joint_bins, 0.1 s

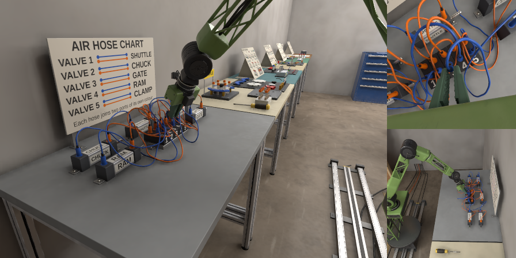R joints -4 30 108 -38 17 56, 899 7 91, 47 -15 -87, -32 -95 0, 11. Torso joints 541. Base. Camera 472 704 371, 41 -83 -37, -90 -44 1

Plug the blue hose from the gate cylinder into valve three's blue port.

128 130 127 126 127 130 0 128 128 128 128
